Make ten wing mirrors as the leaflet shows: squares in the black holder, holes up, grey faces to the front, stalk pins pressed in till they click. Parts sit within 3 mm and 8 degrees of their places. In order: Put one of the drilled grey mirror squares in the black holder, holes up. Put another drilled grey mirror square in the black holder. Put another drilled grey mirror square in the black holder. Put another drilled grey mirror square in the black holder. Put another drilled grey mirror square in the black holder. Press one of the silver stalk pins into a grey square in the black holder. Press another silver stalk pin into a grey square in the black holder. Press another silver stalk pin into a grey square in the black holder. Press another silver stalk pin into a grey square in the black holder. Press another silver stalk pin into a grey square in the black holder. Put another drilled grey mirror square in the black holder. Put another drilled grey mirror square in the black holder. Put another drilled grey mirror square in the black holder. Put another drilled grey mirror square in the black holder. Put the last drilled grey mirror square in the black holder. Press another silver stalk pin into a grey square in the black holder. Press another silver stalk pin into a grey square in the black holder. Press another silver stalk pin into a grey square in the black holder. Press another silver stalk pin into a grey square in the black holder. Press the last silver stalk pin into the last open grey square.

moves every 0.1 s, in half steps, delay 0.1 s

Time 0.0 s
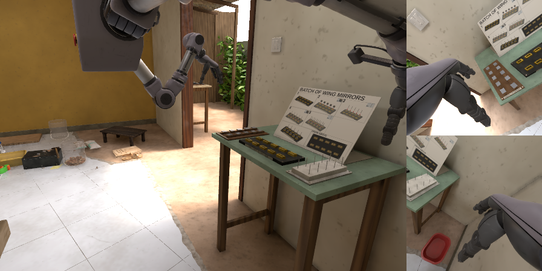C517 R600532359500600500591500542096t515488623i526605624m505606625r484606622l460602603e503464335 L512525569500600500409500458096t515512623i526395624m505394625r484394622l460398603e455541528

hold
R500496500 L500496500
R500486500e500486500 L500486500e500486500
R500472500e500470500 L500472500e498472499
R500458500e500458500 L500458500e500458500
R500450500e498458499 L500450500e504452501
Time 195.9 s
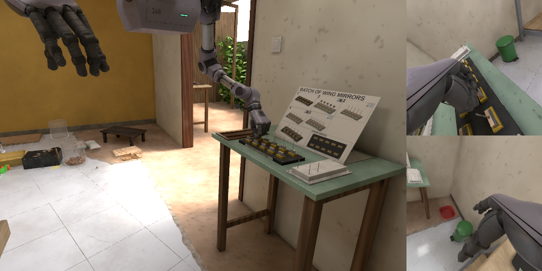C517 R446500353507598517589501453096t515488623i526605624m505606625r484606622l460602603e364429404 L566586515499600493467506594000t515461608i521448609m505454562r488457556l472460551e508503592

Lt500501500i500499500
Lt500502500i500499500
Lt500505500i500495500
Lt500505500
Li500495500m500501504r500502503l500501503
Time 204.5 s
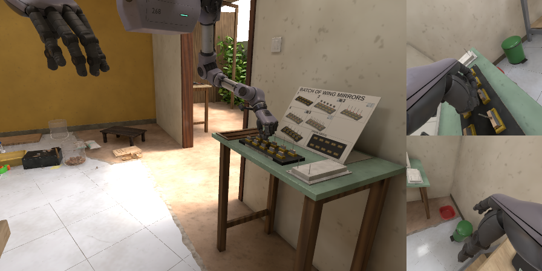C517 R446500353507598516589501453096t515488623i526605624m505606625r484606622l460602603e364429404 L571583502506599490467511594000t515460608i521449610m505454562r488457555l472459550e507509582

L500504500
L500506500
L500508500
L499510502t502491496i499511491m500501501
L496510502t502489495i499513490
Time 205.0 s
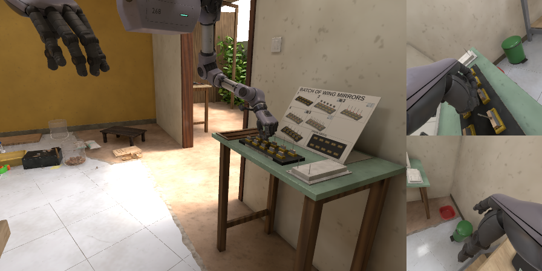C517 R446500353507598516589501454096t515488623i526605624m505606625r484606622l460602603e364429404 L572584502506599490467511594000t515460608i521449610m505454562r488457555l472459550e507510582

L496512502t503487494i499514489
L496512502t503485492i499516487
L498514503t504484491i499517485
L495516504t504483491i499518485
L495518504
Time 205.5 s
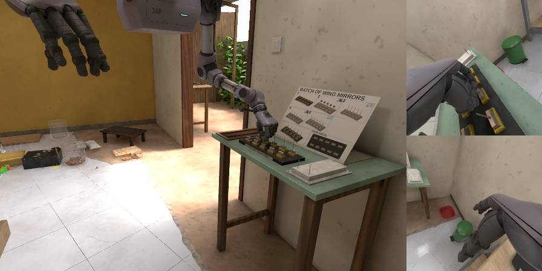C517 R447500353507598516589501454096t515488623i526605624m505606625r484606622l460602603e364429404 L572585502507599490467512594000t515460607i521449609m505455563r488457555l472459550e507510581

L495520504
L495520504
L495516504
hold
hold
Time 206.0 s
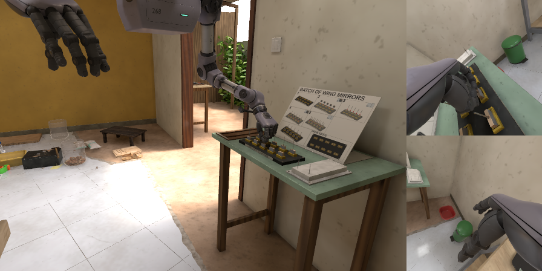C517 R447500353507598517589501453096t515488623i526605624m505606625r484606622l460602603e364429404 L572586502507599490467512594000t515460607i521449609m505455563r488457555l472459550e507510581

L498508503t502491496i499510493
L500502500t501500500i500501500
L500502500t500501500i500499500
Lt500501500
L500500500t500501500i500498500
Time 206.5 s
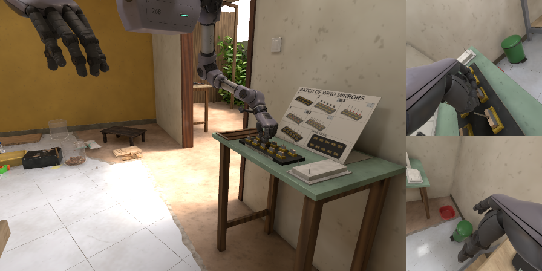C517 R446500353507598517589501453096t515488623i526605624m505606625r484606622l460602603e364429404 L572586502506599491467511594000t515461607i521448609m505455563r488457555l472459550e507510581

Lt500502500
Lt500506500i501495500r500500501
Li500494500m500501505r500502505l500501504
Lt500504501m500502507r500501505l501503505
Lt500501501i500497500m500502508r500501505l501502506
Lm500500506r500501505l500501505
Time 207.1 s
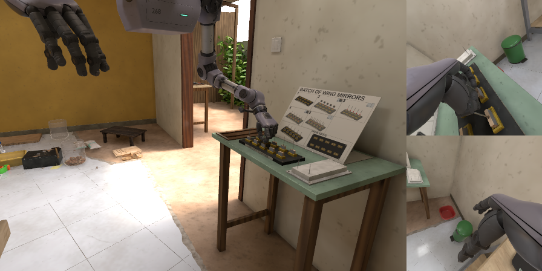C517 R446500353507598516589501454096t515488623i526605624m505606625r484606622l460602603e364429404 L572586502506599490467511594003t515467608i522441609m505457568r488458560l473462555e507510581

L500496500m500499504r500501505l500500504
L500476500m500499503r500501504
L501452496t501500500
L508440476
L516446449502502501500
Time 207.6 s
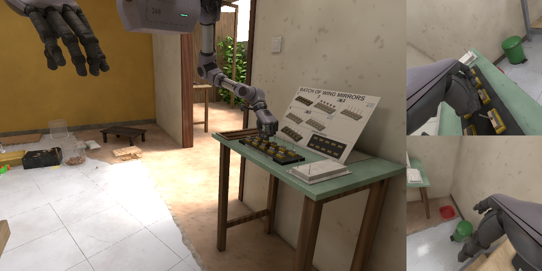C517 R446500353507598517589501454096t515488623i526605624m505606625r484606622l460602603e364429404 L572581502506599490467511594004t515467608i522440609m505456574r489460566l473462559e508509583

L524468420503500502500
L530492399505500504500
L530506389505500504500
L531506388506500502500
L530506392508500503500
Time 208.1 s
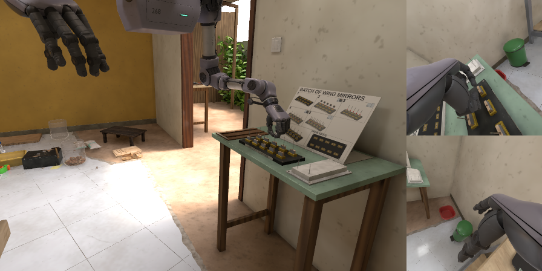C517 R446500353507598516589501453096t515488623i526605624m505606625r484606622l460602603e364429404 L579575479504600494467507594004t516467608i522440609m505456574r489460566l473462559e512519555

L532506390
L533506389505500504500
L529510396506500502500
L525520416506500502500
L516534439
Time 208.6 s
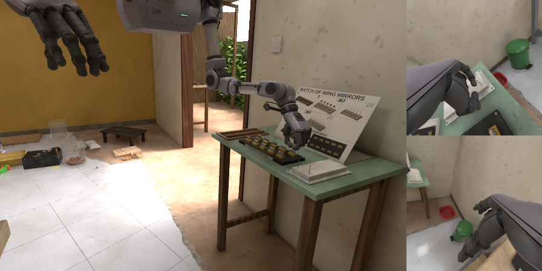C517 R446500353507598516589501453096t515488623i526605624m505606625r484606622l460602603e364429404 L587577454500600499467502594004t516467608i522440609m505456574r489460566l473462559e519519529

L509550472
L502558491
L500550503
L500538503
L502520501
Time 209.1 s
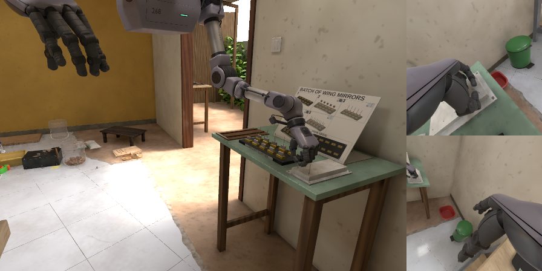C517 R446500353507598516589501454096t515488623i526605624m505606625r484606622l460602603e364429404 L589588446500600500467500595004t516467608i522440609m505456574r489460566l473462559e525516519

L500508500
hold
hold
Lt500498500i500501500
Lt500495500i500505500
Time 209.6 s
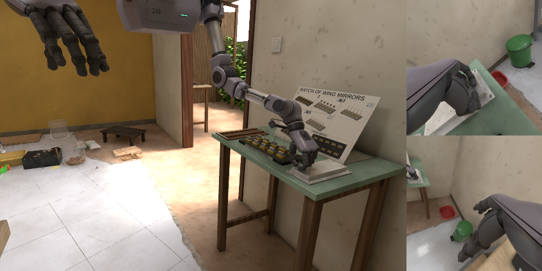C517 R446500353507598516589501454096t515488623i526605624m505606625r484606622l460602603e364429404 L589591446500600500467500594004t516467608i522440609m505456574r489460566l473462559e525515518

hold
Lt500496500i500505500
Lt500497500i500505500
Lt500497500i500505500
Lt500497500
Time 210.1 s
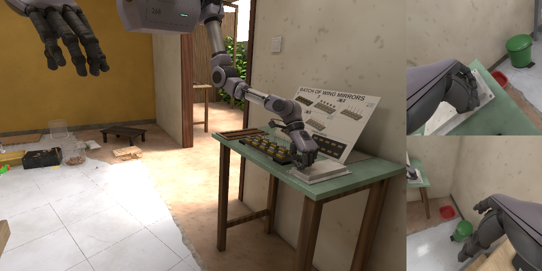C517 R446500353507598516589501453096t515488623i526605624m505606625r484606622l460602603e364429404 L589591446500600500467500594000t516461609i521448610m505456574r489460566l473462559e525515518

Lt501497498i500503498
Lt502490494i500509493m500500497r500500498l500500498
Lt503484489i499515488r500500497
Lt503483489i499516487m500500497l500500497
L500498500t503483490i499516488m500500497r500500497
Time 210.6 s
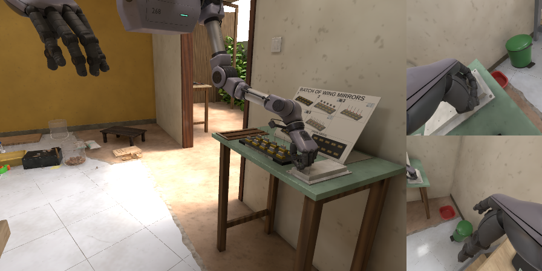C517 R446500353507598516589501453096t515488623i526605624m505606625r484606622l460602603e364429404 L589591446500600500467500594000t515460608i521449609m505456572r489460564l473462557e525515518

L500484500t502488494i499512492m500500497r500500497l500500498
L502470501t501492496i499508495m500500497l500500498
L502464501m500500497r500500497l500500498
L500466500t502492496m500500497l500499498
L499480502i499509494m500500497r500499497l500499498
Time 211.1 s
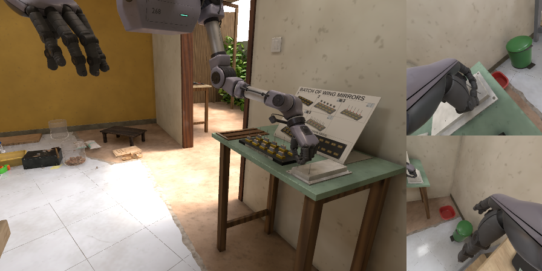C517 R446500353507598517589501454096t515488623i526605624m505606625r484606622l460602603e364429404 L589584446500600500467500594000t515460608i521449610m505456567r489460559l473462554e524516520

hold
L500500500m500499497r500499498l500499498
hold
hold
Lr500498499l500499499
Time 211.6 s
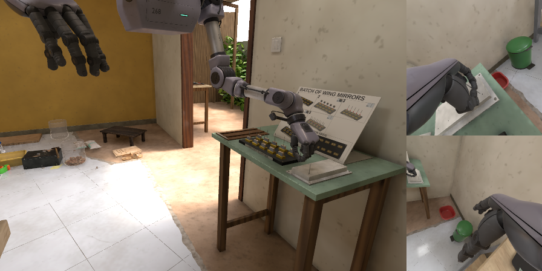C517 R446500353507598516589501453096t515488623i526605624m505606625r484606622l460602603e364429404 L589583446500600500467500594000t515460608i521449610m505455563r488458556l472460551e523516520

L497490508
L493474519
L487470546498500499500
L482482572496500499500t502491495i499510493
L478494594496500499500t502489494i499511492
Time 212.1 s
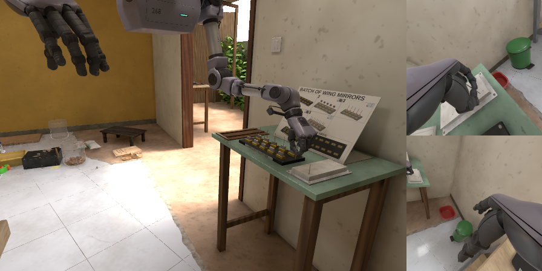C517 R446500353507598516589501454096t515488623i526605624m505606625r484606622l460602603e364429404 L587579452501600499467501594000t515460608i521449610m505455563r488457555l472459551e521518525

L476500603494500498500t503487493i499513491
L476500603494500498500t503486492i499515489
L476502603494500498500t504484490i499516487
L479502593494500498500t504482489i499518486
L480502581
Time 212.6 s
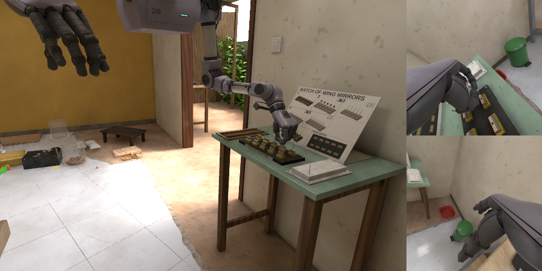C517 R446500353507598517589501454096t515488623i526605624m505606625r484606622l460602603e364429404 L580578480504600493467507594000t515460608i521449610m505455563r488457555l472459551e513518559

L485508562496500499500t504484490i499516487
L490518543t503488494i499512491m500499499
L493520525t502492496i499509494
hold
hold
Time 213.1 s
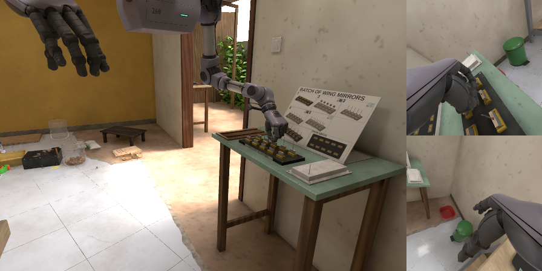C517 R446500353507598517589501453096t515488623i526605624m505606625r484606622l460602603e364429404 L577581490504600491467509594000t515460608i521449610m505454562r488457555l472459551e511515569

Lm500501501
hold
L500502500
L500506500
L500508500
L498508499
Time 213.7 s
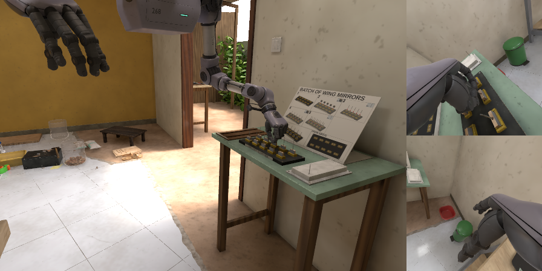C517 R446500353507598516589501453096t515488623i526605624m505606625r484606622l460602603e364429404 L577582490504600492467509594000t515460608i521449610m505455563r488457555l472459551e511515569

L500506497
L501504498
hold
hold
hold
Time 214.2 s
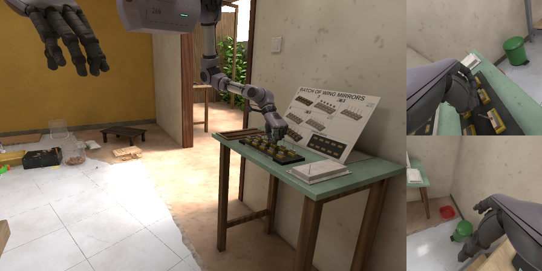C517 R446500353507598516589501454096t515488623i526605624m505606625r484606622l460602603e364429404 L578583489504600491467509594000t515460608i521449610m505455563r488457555l472459551e511516568

L499504502
L499506502
L499508502
L496510502t503490495i499511492
L496512502t503488494i499513491
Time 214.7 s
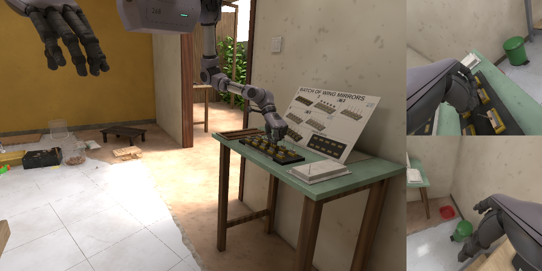C517 R446500353507598516589501453096t515488623i526605624m505606625r484606622l460602603e364429404 L578584489504600491467510594000t515460608i521449610m505455563r488457555l472459551e511516568

L496512502t504487492i499514489
L498512503t504485491i499516488
L496514505t504483490i499517486
L496516505t505482490i499518486
L495518504
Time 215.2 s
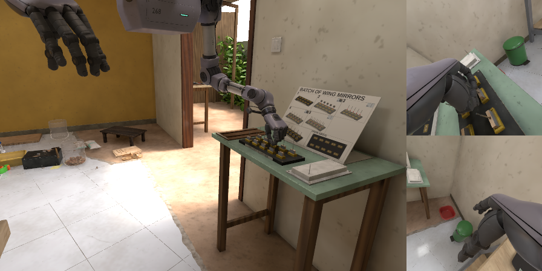C517 R447500353507598516589501454096t515488623i526605624m505606625r484606622l460602603e364429404 L578585489504599491467510594000t515460607i521449609m505455563r488457555l472459551e511516568

L494520505
L494522505
L494518505
hold
hold
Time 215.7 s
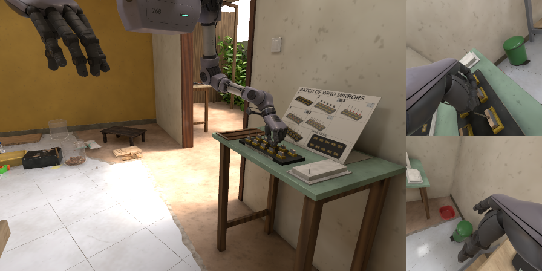C517 R447500353507598516589501453096t515488623i526605624m505606625r484606622l460602603e364429404 L578586489505599491467510594000t515460607i521449609m505455563r488457555l472459551e511516568

L498508503t503486493i499514490
L499502502t501495498i500505497
L500500500t500501500i500499500
hold
Lt500502500i500499500
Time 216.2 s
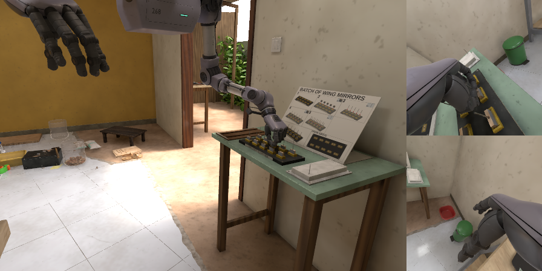C517 R446500353507598517589501453096t515488623i526605624m505606625r484606622l460602603e364429404 L577586489504600492467509594000t515461608i521448609m505455563r488457555l472459551e511516567

Li500499500
Lt500503500i500497500
Lt500505500i500493500m500501503r500501503l500501502
Lm500501507r500501505l501502505
Lm500502507r500501505l501503505
Lm500500506r500501505l500502505
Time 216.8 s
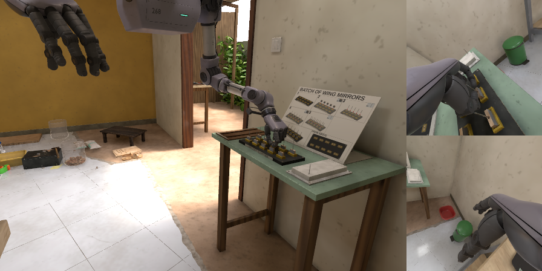C517 R446500353507598516589501454096t515488623i526605624m505606625r484606622l460602603e364429404 L578586489504600492467509594003t515466608i522441609m505457568r488458559l473461554e511516567

L500496500m500500505r500501505l500501504
L500476500r500502504l500500503
L501454496r500501503
L507442478
L515442451502500501500
